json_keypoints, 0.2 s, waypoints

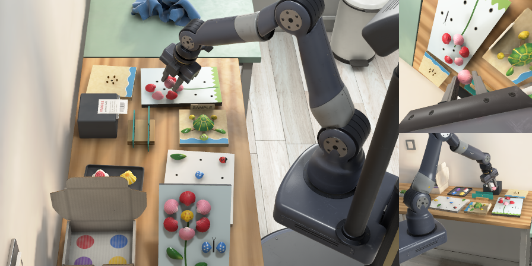R 595 -1 920, 35 -1 -94, -93 9 -35, 33. Camera -189 1253 2230, 33 -61 -72, -86 -51 4
{"arm": {"points": [552.8, 0.1, 1032.2, 619.6, -3.1, 929.0, 570.1, 1.6, 910.5]}}

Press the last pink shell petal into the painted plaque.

{"arm": {"points": [595.1, -27.4, 1029.4, 652.1, -34.8, 921.9, 612.3, -25.3, 908.7]}}
